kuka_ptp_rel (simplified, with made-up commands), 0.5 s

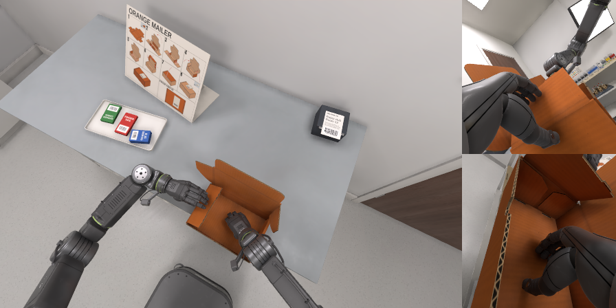R joints 67 35 -87 101 64 -47 9, 492 -17 15, 0 0 -100, 49 87 0, 44, tips 13 13 104, 18 70 105, 3 68 105, -10 69 103, -23 70 92. L joints 25 33 -20 83 126 -72 -79, 496 125 99, 4 -80 -60, -9 60 -79, 60, tips 13 -3 104, 18 -76 105, 3 -76 105, -10 -76 102, -23 -78 91. Torso joints 679. Base. Camera 419 -19 851, 35 16 -92, 47 -88 2

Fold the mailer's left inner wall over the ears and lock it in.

R: PTP_REL {A1 0.02, A2 0.07, A3 0.02, A4 0.22, A5 -0.15, A6 -0.08, A7 0.19}
R: GRIP(35.1)
R: SET_thumb({thumb_x -0.4, thumb_y -11.9, thumb_z 2.4})
R: SET_index({index_x 0.4, index_y 5.0, index_z 0.8})
R: SET_middle({middle_x 0.1, middle_y 2.3, middle_z 1.2})
L: PTP_REL {A1 11.51, A2 7.57, A3 -18.97, A4 7.46, A5 -8.57, A6 8.88, A7 9.38}
L: GRIP(51.1)
L: SET_thumb({thumb_x 0.4, thumb_y -8.6, thumb_z 0.3})
L: SET_index({index_x -0.7, index_y 6.3, index_z 0.0})
L: SET_middle({middle_x -0.4, middle_y 2.5, middle_z -0.3})
L: SET_ring({ring_x 0.0, ring_y 2.6, ring_z 0.0})
L: SET_little({little_x 0.0, little_y 2.1, little_z 0.7})
